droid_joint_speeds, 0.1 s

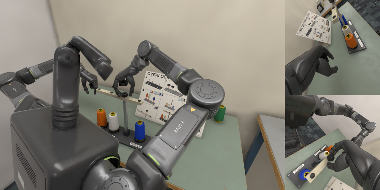R joints 127 9 -80 81 137 -80 -46, 401 100 1004, 0 0 -100, -56 83 0, 35, tips 15 22 124, 24 72 126, 7 72 125, -10 40 65, -21 39 59. L joints 55 97 -23 107 127 -78 -46, 404 401 908, 0 0 -100, -50 87 0, 17, tips 15 -25 124, 15 -70 126, 6 -43 74, -9 -40 66, -21 -39 59. Torso joints 125. Base. Camera -30 -364 1333, 68 56 -47, 64 -77 1

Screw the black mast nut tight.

[-0.18, -0.60, 0.14, -0.88, 0.17, -1.23, -1.58, 0.64, 0.000, 0.000, 0.000, 0.000, 0.000, 0.000, 0.000, 0.000, 0.000, 0.000, 0.000, 0.000, 0.000, 0.000, 0.000, -0.02, -0.01, -0.04, 0.01, -0.02, 0.04, -0.02, 0.83, 0.000, 0.000, 0.000, 0.000, 0.000, 0.000, 0.000, 0.000, 0.000, 0.000, 0.000, 0.000, 0.000, 0.000, 0.000, 0.012, 0.000, 0.000, 0.00]
